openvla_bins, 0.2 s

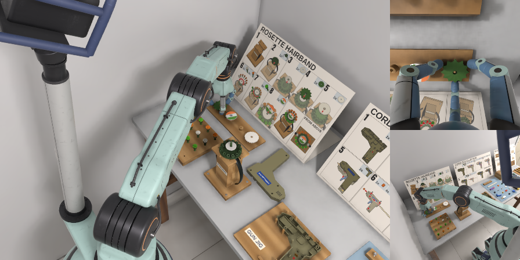R 98 -96 1565, 1 65 76, -9 -75 65, 54, tips 0 -35 146, 30 18 146, -30 17 146. Base. Camera 1959, 0 -65 -76

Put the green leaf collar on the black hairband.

128 126 126 128 128 128 70 128 128 128 128 128 128 128 128 128 128 128 128
